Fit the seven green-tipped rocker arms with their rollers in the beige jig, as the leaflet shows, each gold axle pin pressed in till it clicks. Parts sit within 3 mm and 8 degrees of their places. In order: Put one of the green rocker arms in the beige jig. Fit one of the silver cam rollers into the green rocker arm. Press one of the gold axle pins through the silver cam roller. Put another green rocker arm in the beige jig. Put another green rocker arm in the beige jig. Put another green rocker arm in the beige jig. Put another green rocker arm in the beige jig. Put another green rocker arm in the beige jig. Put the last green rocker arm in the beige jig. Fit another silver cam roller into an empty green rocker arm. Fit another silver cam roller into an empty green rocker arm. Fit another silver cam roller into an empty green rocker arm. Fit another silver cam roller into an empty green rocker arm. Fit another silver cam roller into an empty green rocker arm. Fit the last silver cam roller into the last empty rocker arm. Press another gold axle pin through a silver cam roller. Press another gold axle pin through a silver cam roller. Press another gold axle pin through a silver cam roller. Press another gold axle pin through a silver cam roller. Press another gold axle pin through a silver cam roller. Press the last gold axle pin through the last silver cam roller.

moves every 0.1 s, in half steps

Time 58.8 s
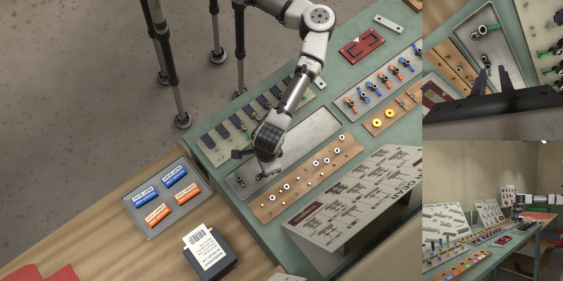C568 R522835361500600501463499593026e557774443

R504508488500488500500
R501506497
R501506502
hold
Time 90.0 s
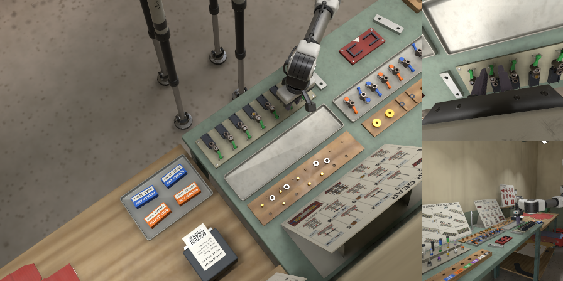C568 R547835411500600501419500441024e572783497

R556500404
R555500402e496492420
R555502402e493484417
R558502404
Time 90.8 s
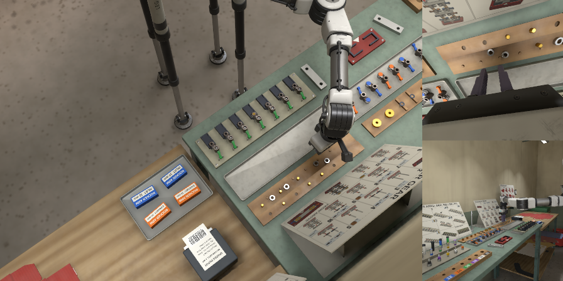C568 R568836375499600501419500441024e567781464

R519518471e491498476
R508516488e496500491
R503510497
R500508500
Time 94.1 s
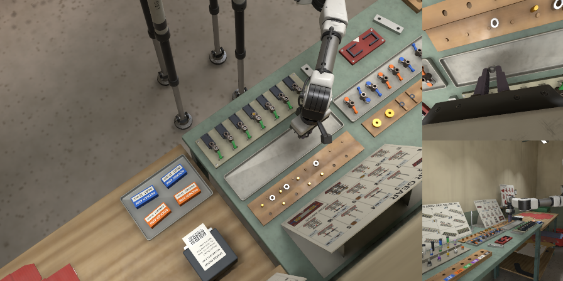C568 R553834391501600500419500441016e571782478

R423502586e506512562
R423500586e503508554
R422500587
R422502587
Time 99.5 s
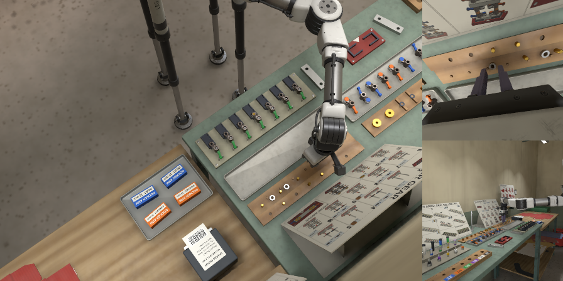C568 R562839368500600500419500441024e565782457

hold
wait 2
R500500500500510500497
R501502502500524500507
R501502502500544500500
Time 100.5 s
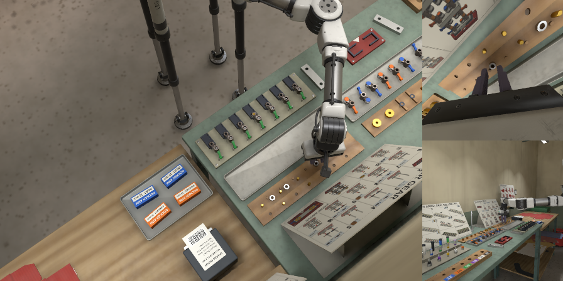C568 R563839368500600500400500491021e565782458

R501502502500570500500e501494504
R501502502498554501500
R503502501498536501500
R501514502
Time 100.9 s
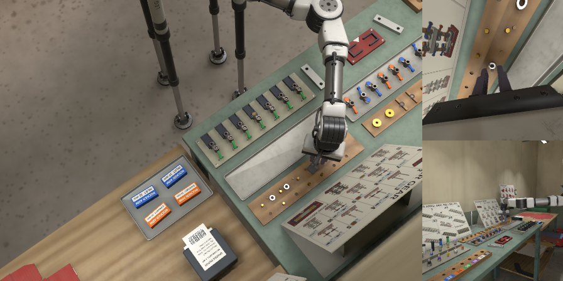C568 R563840369500600500405500530021e565781458

R500522500
R500524500502500499500
R500516500500500500492
R500508500500500500500
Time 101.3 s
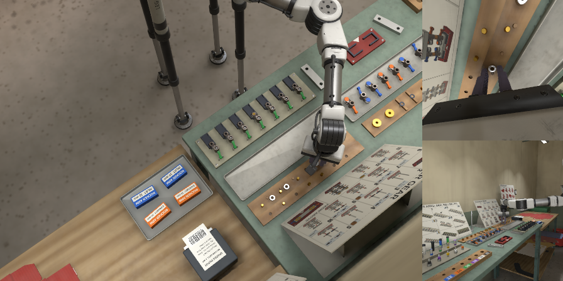C568 R563844369500600500405500532021e565783458

hold
hold
hold
hold
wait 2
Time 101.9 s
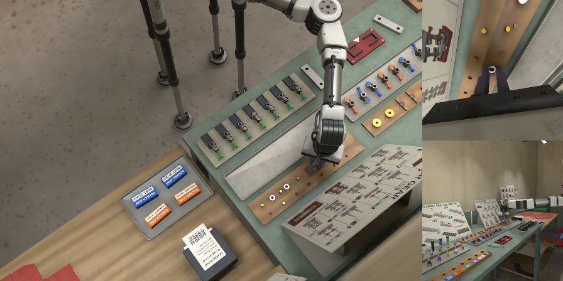C568 R563844369500600500405500532016e565784458

R500484500
R495466504
R474452516500496500500e509472512
R450452532500488500500
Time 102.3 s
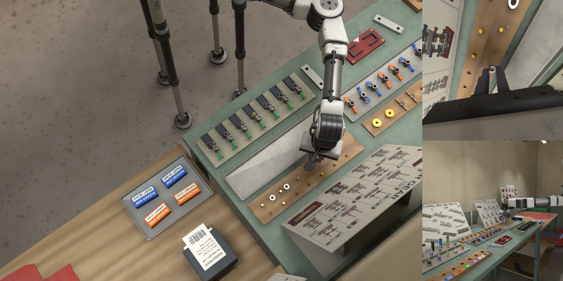C568 R560837371500600500405500530016e566781459

R426468547500476500500
R410486557500466500500
R401498561503462501500e510506533
R400500563503460501500
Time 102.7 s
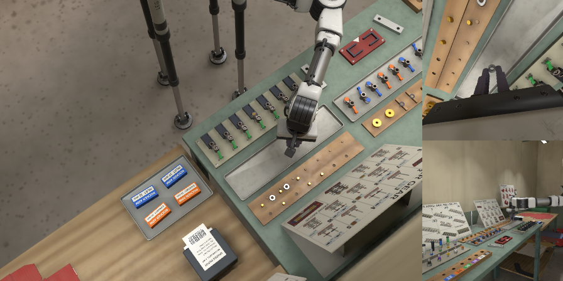C568 R542834382500600500400500508016e568780467

R400500563503458501500
R400502563500456500500
R399500561500456500500e501510508
R399500561501458502500e498510501
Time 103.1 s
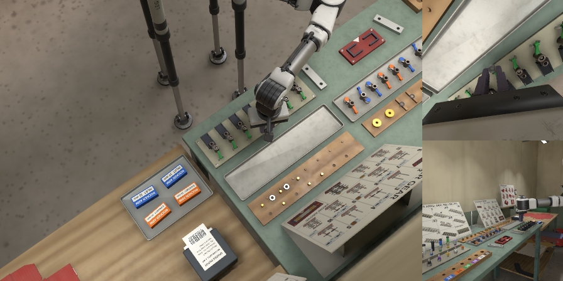C568 R522834394501600499402501478016e569782470

R400500563503458501500e497508493
R402504562503458501500e494512485
R408510558503458501500e493516481
R418518550501460502500e490520478
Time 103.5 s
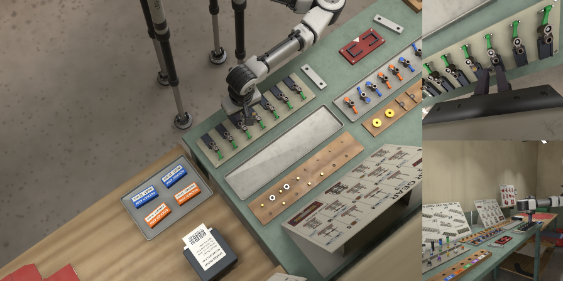C568 R503836406500600500413500452016e568784468

R446526533501470502500
R474530516500480500500
R493524505500490500500
R498516501
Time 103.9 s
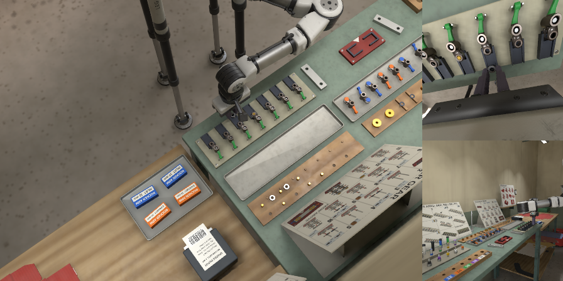C568 R498841409500600500419500441016e567788466

hold
R502504499
hold
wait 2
R504502494
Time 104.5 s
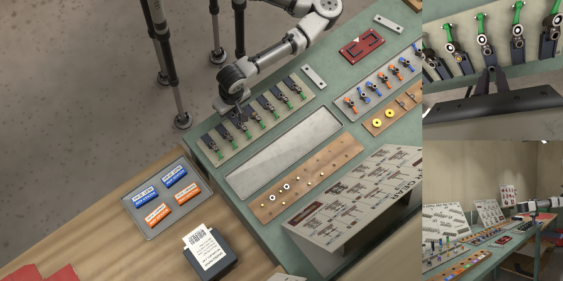C568 R498841409500600500419500441016e567789466

R508502486
R514502480
R518502474
R521502471
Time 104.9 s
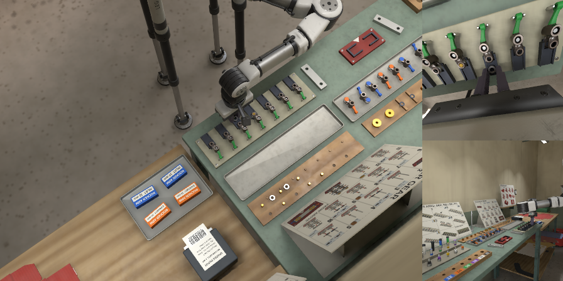C568 R500842406500600500419500441016e567789466

R520502473
R514502480500500500500
R508502488
R504502494
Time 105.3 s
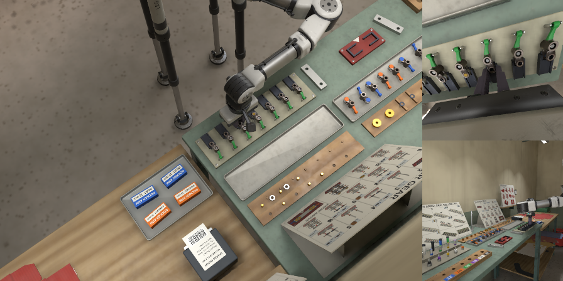C568 R504842401500600500419500441016e566789465

hold
hold
hold
R500502500500500500508
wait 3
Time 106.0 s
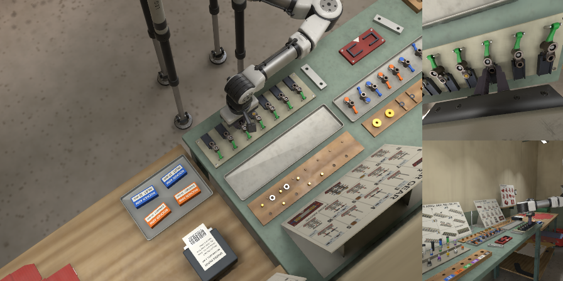C568 R504842401500600500419500441020e567788465

hold
hold
R500494500
R502480499
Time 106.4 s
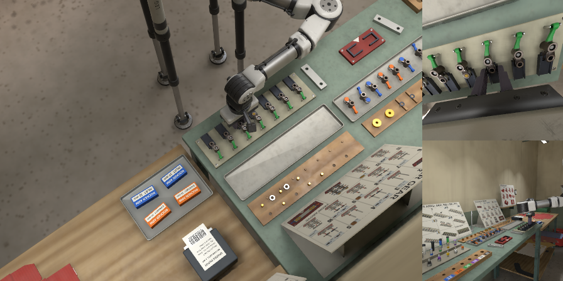C568 R504841401500600500419500441024e567788465

R508468482500498500500e500478489
R517464453500494500500e494476472
R527472424500486500500e490478461
R533486406500478500500e481488449
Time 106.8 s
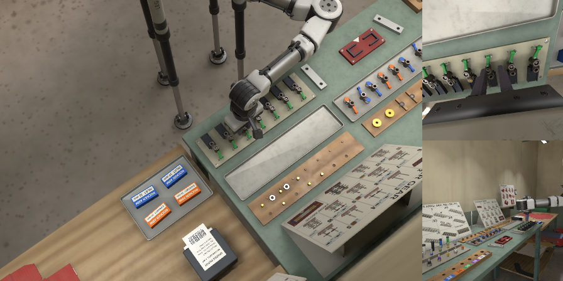C568 R507835393500600500422500437024e566784460

R539496398500472500500e478490446
R540500395500470500500e475492445
R539500394499468498500e469494439
R539502394499468498500e467492440
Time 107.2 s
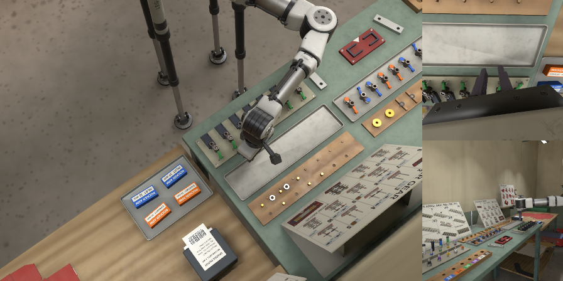C568 R516834370500600501438501421024e560783449

R539502394497468499500e462492437
R541502393497468499500e457490437
R537504399497468499500e453492437
R534510408499468498500e450496440
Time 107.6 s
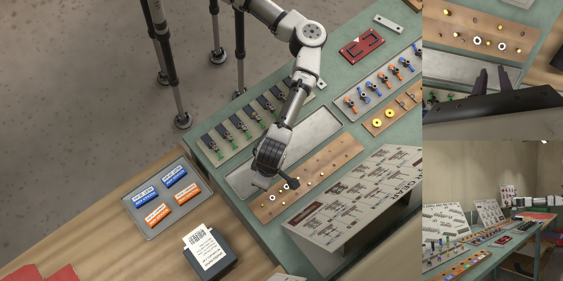C568 R524835349500600501457501410024e552781436

R527514428499474498500e456498450
R519518454497482499500
R511518477497490499500
R505514492
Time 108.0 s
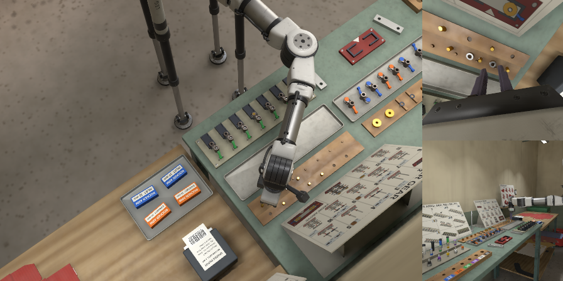C568 R527838341500600501468500405024e545781429

R499508496
R500506500
hold
hold
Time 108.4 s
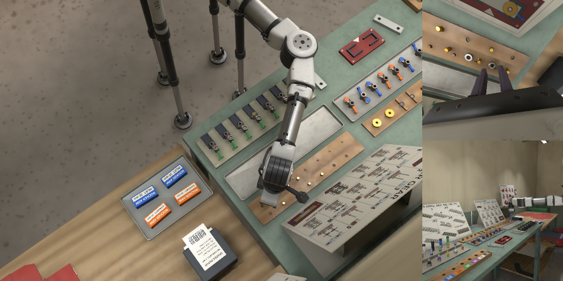C568 R527839341500600500468500405024e545782429

hold
R500508500500500500497
R500518500
R500524500500500500507
R500522500
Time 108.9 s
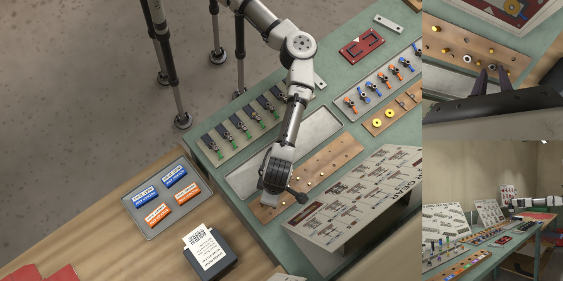C568 R527842341500600500468500405024e545783429

R500516500
R500510500
hold
hold
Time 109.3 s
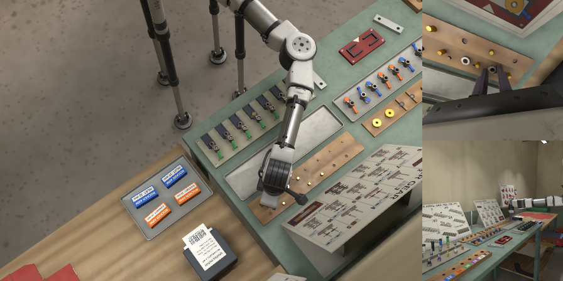C568 R527844341500600500468500405021e544785429

R500500500500500500492
hold
hold
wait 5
R498484501
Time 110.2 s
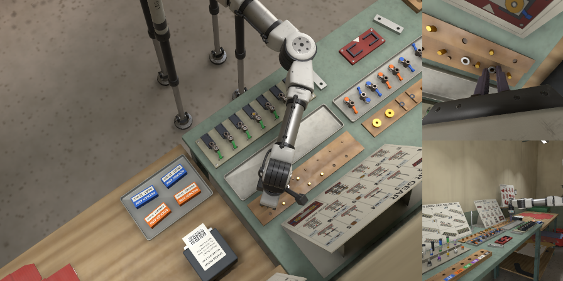C568 R527844341500600500468500405016e544785429

R495468504
R482454520500502500500
R463454537500506500500e523480521
R443466558500514500500e531484531
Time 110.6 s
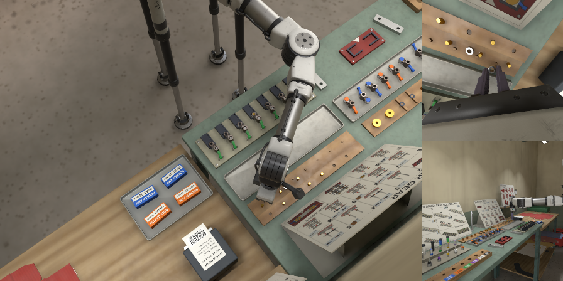C568 R524838343500600500467500406016e547782431

R429484572500520500500
R421498581503524501500
R419500581503526501500
R419500581503528501500e517506523
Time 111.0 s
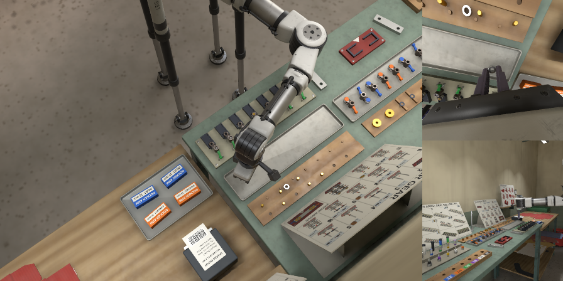C568 R508834359500600500452500412016e552783437

R419500581501528502500e513504519
R419500581501528502500e509504514
R419502581503528501500e501508504
R419500580502528499500e497508497
